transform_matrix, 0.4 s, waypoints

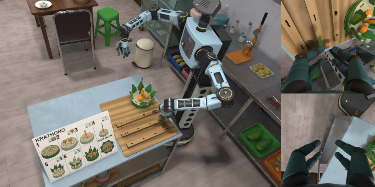R 516 -261 953, 5 17 -98, -59 80 11, 36, tips 19 -26 131, 19 26 131, -19 26 131, -19 -26 131. L 321 348 945, -12 -42 -90, 10 -91 41, 18, tips 18 17 132, 19 -17 131, -19 -17 131, -19 17 131. Base. Camera 749 1115 2076, -20 -63 -75, -98 18 11
right matrix: -0.806 -0.589 0.046 0.516 -0.575 0.800 0.168 -0.261 -0.136 0.109 -0.985 0.953; gripper: 0.036; thumb: 0.019 -0.026 0.131; index: 0.019 0.026 0.131; middle: -0.019 0.026 0.131; ring: -0.019 -0.026 0.131
left matrix: 0.987 0.101 -0.122 0.321 0.042 -0.908 -0.417 0.348 -0.153 0.407 -0.901 0.945; gripper: 0.018; thumb: 0.018 0.017 0.132; index: 0.019 -0.017 0.131; middle: -0.019 -0.017 0.131; ring: -0.019 0.017 0.131
base: 0.000 0.000 0.000

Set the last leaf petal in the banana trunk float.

right middle: -0.019 0.025 0.131; ring: -0.019 -0.025 0.131
left matrix: 0.952 0.264 -0.157 0.311 0.161 -0.864 -0.477 0.373 -0.262 0.429 -0.865 0.920; ring: -0.019 0.018 0.131
